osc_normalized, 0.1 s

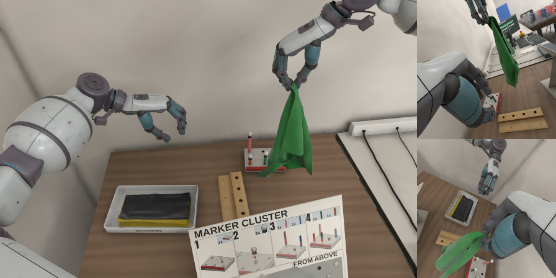R 646 -115 505, -1 0 -100, 38 92 -1, 0, tips 22 51 152, 31 69 154, 6 67 153. L 719 219 361, -10 -37 -93, -11 93 -36, 28, tips 21 -34 153, 30 -82 154, 5 -82 155. Base. Camera 28 240 931, 73 -14 -66, -24 -97 -6

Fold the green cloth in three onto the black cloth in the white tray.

[-0.001, -0.001, 0.009, 0.000, 0.000, -0.025, 1.00, 0.000, 0.000, 0.000, 0.000, 0.000, 0.000, 0.000, 0.000, 0.000, -0.012, -0.046, 0.027, -0.019, 0.081, 0.024, 0.52, 0.000, 0.000, 0.000, 0.000, 0.000, 0.000, 0.000, 0.000, 0.000, 0.000, 0.000, 0.000]
